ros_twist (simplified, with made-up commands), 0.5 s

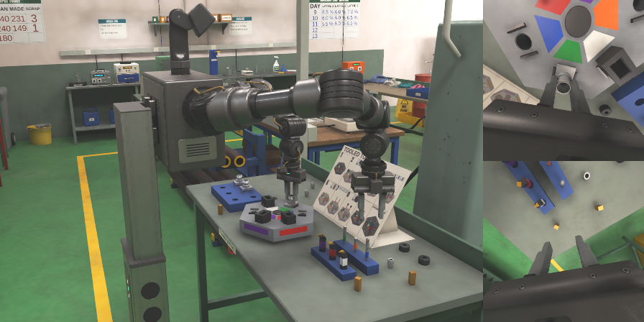R 470 -450 233, 0 0 -100, 92 -38 0, 44. L 498 99 97, 1 0 -100, -49 87 0, 24. Base. Camera -315 -1487 751, 34 90 -27, 93 -36 -2

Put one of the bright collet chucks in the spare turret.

right_twist: {linear: {x: 0.000, y: 0.000, z: 0.000}, angular: {x: 0.00, y: 0.00, z: 0.00}}
right_gripper: {position: 0.044}
left_twist: {linear: {x: -0.002, y: 0.000, z: -0.003}, angular: {x: 0.00, y: 0.00, z: 0.00}}
left_gripper: {position: 0.048}
cmd_vel: {linear: {x: 0.000, y: 0.000}, angular: {z: 0.000}}
